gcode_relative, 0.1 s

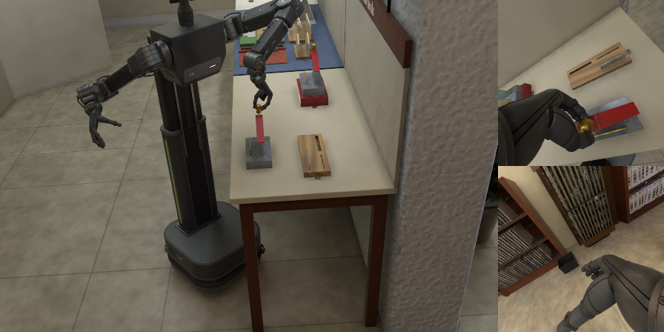R 234 -512 314, 79 39 -47, 27 -91 -30, 81, tips 13 -10 103, 18 89 104, 3 90 105, -11 90 102, -24 88 86. L 384 82 243, -19 -42 -89, -29 -84 45, 21, tips 12 -18 105, 20 -51 106, 6 -52 106, -9 -36 47, -19 -35 43. Base. Camera 1879 -1162 1246, -66 51 -55, 65 76 -7

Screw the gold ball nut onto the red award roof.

T2 G91 G1 X-0.2 Y0.5 Z-2.9 A0.0 B0.0 C0.0 S5.7
